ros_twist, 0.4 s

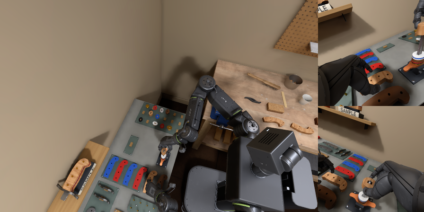R 460 -38 161, 7 41 -91, 99 -11 3, 14, tips 13 21 104, 13 57 105, 6 38 53, -8 35 48, -18 35 43. L 474 123 83, 0 -40 -92, -99 12 -5, 24, tips 13 -14 104, 13 -64 106, 6 -36 62, -8 -34 55, -18 -33 50. Base. Camera 409 237 1122, 14 -50 -86, -97 -25 -1

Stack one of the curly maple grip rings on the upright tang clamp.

right_twist: {linear: {x: -0.001, y: 0.000, z: -0.110}, angular: {x: 0.00, y: 0.00, z: 0.00}}
right_gripper: {position: 0.000}
right_thumb: {thumb_x: -0.003, thumb_y: -0.025, thumb_z: 0.007}
right_index: {index_x: -0.004, index_y: 0.024, index_z: 0.006}
right_middle: {middle_x: 0.000, middle_y: 0.000, middle_z: 0.000}
right_ring: {ring_x: 0.000, ring_y: 0.000, ring_z: -0.002}
right_little: {little_x: 0.000, little_y: 0.000, little_z: 0.000}
left_twist: {linear: {x: 0.000, y: 0.000, z: 0.000}, angular: {x: 0.00, y: 0.00, z: 0.00}}
left_gripper: {position: 0.024}
left_thumb: {thumb_x: 0.000, thumb_y: 0.000, thumb_z: 0.000}
left_index: {index_x: 0.000, index_y: 0.000, index_z: 0.000}
left_middle: {middle_x: 0.000, middle_y: 0.000, middle_z: 0.000}
left_ring: {ring_x: 0.000, ring_y: 0.000, ring_z: 0.000}
left_little: {little_x: 0.000, little_y: 0.000, little_z: 0.000}
cmd_vel: {linear: {x: 0.000, y: 0.000}, angular: {z: 0.000}}
